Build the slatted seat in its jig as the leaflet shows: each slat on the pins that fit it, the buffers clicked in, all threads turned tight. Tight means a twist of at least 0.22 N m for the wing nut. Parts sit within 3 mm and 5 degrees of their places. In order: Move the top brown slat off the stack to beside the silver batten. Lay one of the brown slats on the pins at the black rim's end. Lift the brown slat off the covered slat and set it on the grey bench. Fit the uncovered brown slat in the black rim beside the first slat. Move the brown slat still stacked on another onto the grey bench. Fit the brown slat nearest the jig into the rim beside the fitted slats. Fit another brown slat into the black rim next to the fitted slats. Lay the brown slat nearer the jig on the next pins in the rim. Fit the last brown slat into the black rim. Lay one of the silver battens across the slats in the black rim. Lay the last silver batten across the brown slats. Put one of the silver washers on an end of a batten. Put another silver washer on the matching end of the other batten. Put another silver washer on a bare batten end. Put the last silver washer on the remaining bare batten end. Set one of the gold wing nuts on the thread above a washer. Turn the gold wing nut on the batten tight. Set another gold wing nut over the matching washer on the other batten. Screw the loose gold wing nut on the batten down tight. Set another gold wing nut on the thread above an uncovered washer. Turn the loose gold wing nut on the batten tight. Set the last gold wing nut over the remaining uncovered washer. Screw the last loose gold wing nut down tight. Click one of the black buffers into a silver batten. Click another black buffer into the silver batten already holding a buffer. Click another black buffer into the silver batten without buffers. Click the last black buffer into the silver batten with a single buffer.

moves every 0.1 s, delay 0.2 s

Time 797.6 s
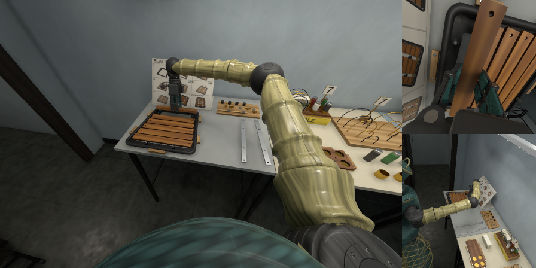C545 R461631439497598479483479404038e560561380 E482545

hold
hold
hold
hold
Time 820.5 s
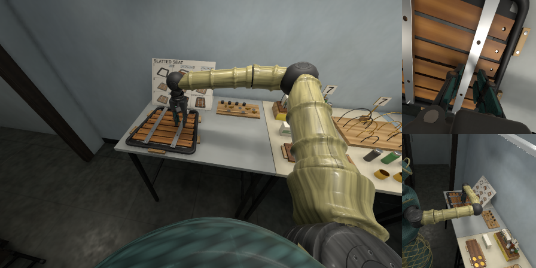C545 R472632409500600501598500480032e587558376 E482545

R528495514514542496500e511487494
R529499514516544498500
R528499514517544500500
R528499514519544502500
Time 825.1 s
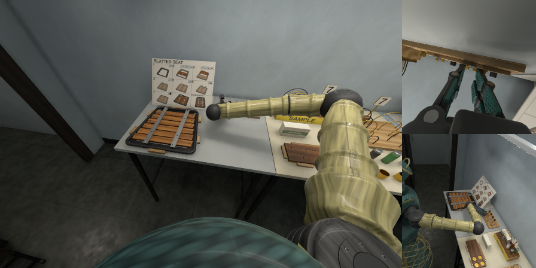C545 R545636446549540577416500554020e624575360 E482545

hold
R500496500
R499490499
R497480497
R493474493500499500500
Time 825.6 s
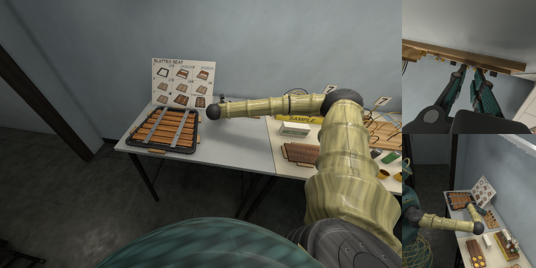C545 R545634446549540577416500554020e624575360 E482545

R479478481500494500500
R464487467500489500500
R457495460500487500500e496500503
R455498458500486500500e493502505
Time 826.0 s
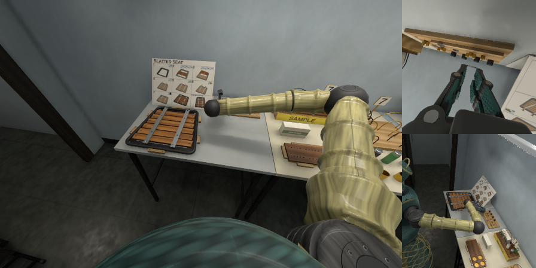C545 R539626440544540580412499548020e625571359 E482545

R454500457500485499500
R454500457500485499500
R454502457500486500500
R453501457500485500500
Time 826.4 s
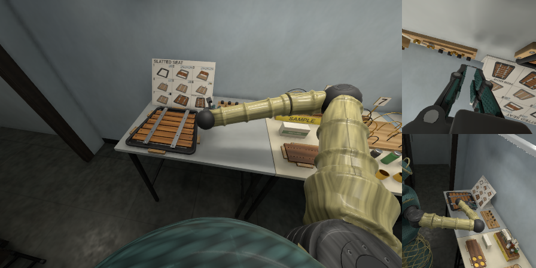C545 R519625422526540588404500528020e621571361 E482545

R453501457499485500500
R454500457499485500500
R454500457500485500500
R454500457500485500500e469504514
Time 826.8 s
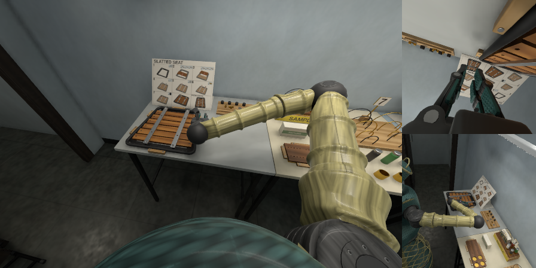C545 R499625403506540591400500506020e613570366 E482545

R454501457500485500500
R455502458500486500500
R459506463500489500500
R465510468500492500500
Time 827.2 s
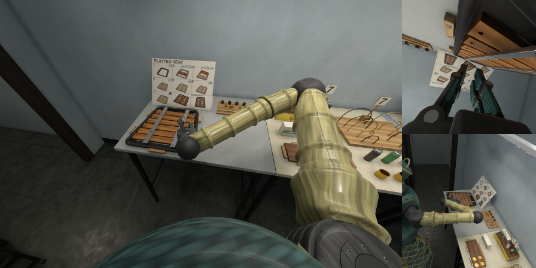C545 R479625384486540590401500484020e599571373 E482545

R474512476
R483511483
R491506491
R497502497
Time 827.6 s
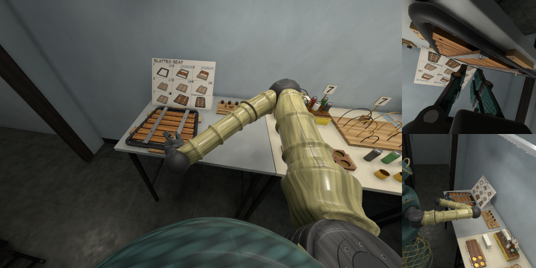C545 R466629371477540589403500475020e581574378 E482545

hold
hold
hold
R500504500
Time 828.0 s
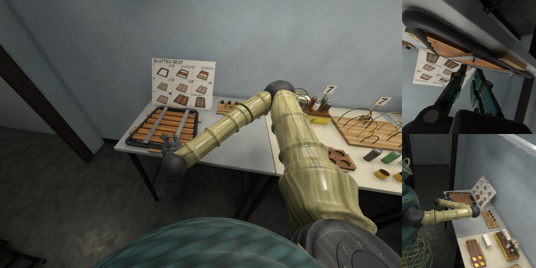C545 R465630370477540589403500475020e577576379 E482545

R500508500
R500508500
R500506500
R500504500
R500503500
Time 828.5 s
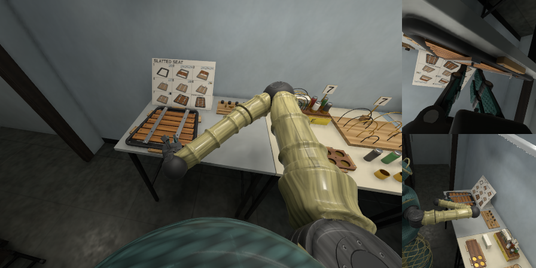C545 R465633370477540589403500475020e577577379 E482545

hold
hold
hold
R500500500500500500508
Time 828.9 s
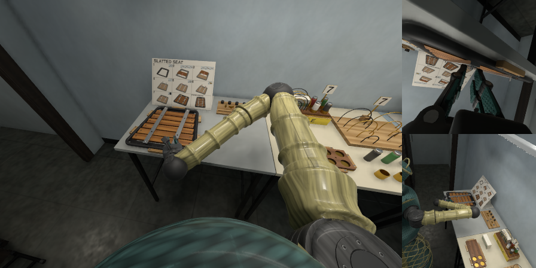C545 R465634370477540589403500475020e577578379 E482545

hold
hold
hold
R500497499
R500492499
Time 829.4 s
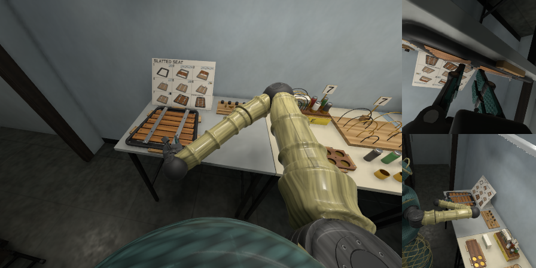C545 R465634370477540589403500475028e577578379 E482545

R504485503
R512477509500502500500
R526479519500506500500
R542489530500510500500
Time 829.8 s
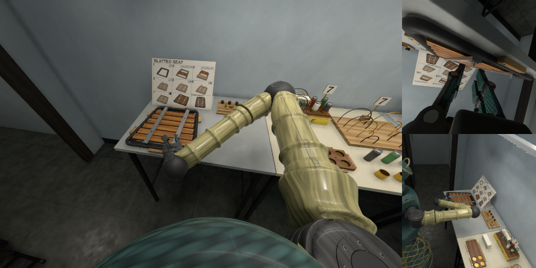C545 R466631370477540589403500475028e579576379 E482545

R552497537500513500500
R556500539500514500500
R555500538500514500500
R555499538500514500500
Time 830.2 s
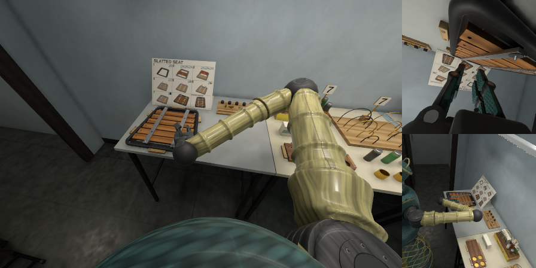C545 R482625382489540591401500488028e597572374 E482545

R555499538500514500500
R555500538500514500500
R555500538500514500500
R555500538500514500500e533503478
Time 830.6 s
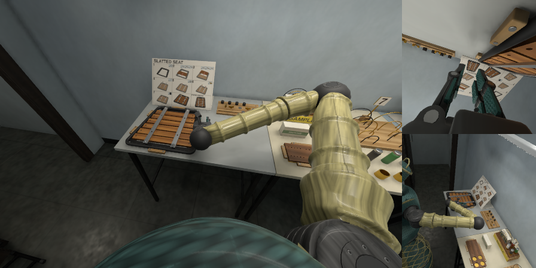C545 R507625400508541591400500509028e617571364 E482545

R554499538501514500500
R554499538501514499500
R554500538500514499500
R554500538500514500500
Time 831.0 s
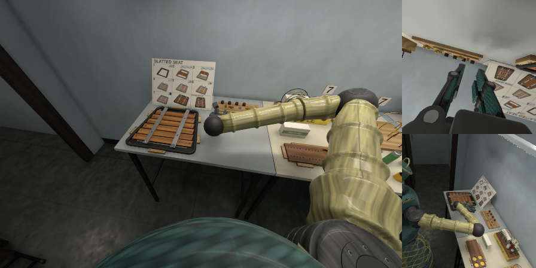C545 R531626417527541587405499530028e631572354 E482545

R551502536500512500500
R547507532500510500500
R538510526500506500500e511507490
R526512519
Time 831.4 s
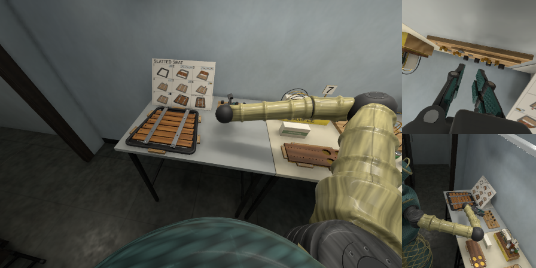C545 R555626433544541580413500548028e639571348 E482545

R514509511
R505503504
hold
hold
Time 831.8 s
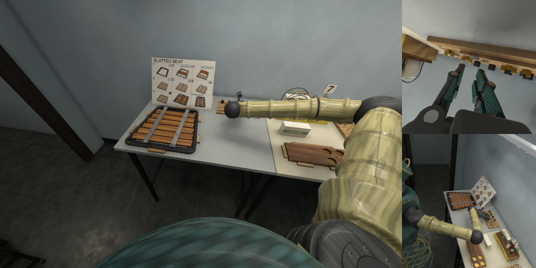C545 R568630442548541577415500553028e643573344 E482545

hold
R499505500500501500500
R499509500
R499510500
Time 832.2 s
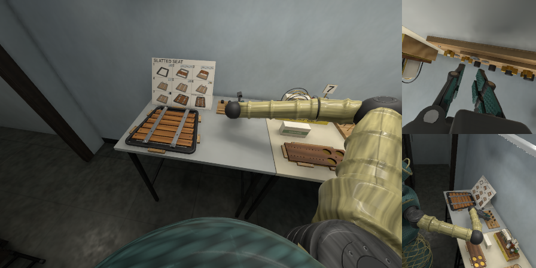C545 R568630442548541577415500553028e643573344 E482545

R499508500
R499505499
R500503499
hold
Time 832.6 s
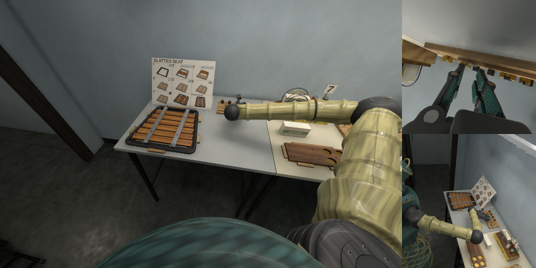C545 R568634443549541577416500554028e642574345 E482545

R500501500
R500501500500500500490
hold
hold
